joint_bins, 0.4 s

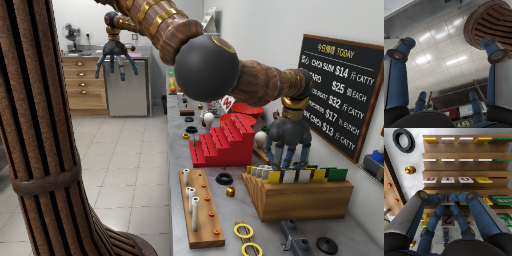R joints 85 62 -106 100 59 -81 92, 547 -507 144, 0 0 -100, 35 -94 0, 22, tips 0 -20 179, 20 0 179, 0 21 179, -22 0 179. L joints -23 63 109 139 -58 -98 -28, 300 503 278, 0 0 -100, 0 -100 0, 195, tips 0 110 179, 110 0 179, 0 -110 179, -110 0 179. Torso joints 620. Base. Camera -86 -1006 602, 46 79 -39, 87 -50 2

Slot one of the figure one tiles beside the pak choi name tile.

128 126 127 125 126 130 127 10 128 133 128 124 128 128 128 124 128 132 128 128 128 128 128 128 128 128 128 255 128 128 128 128 128 128 128 128 128 128 128 128 128 128 128 128
